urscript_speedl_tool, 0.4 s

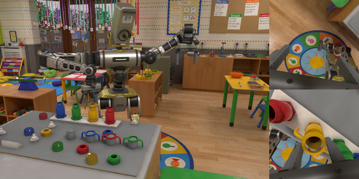R -262 437 1239, 0 100 0, -83 0 -55, 52. L 329 201 1356, 0 100 0, -98 0 -21, 110. Base. Camera 571, 0 27 96, 100 0 0

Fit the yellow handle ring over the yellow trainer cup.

speedl(in_tool([0.001, 0.000, 0.068, 0.00, 0.00, 0.00]), a=5) # right
rq_move(144) # right
speedl(in_tool([0.000, 0.000, 0.000, 0.00, 0.00, 0.00]), a=5) # left
rq_move(0) # left
set_base([0.000, 0.000, 0.000])
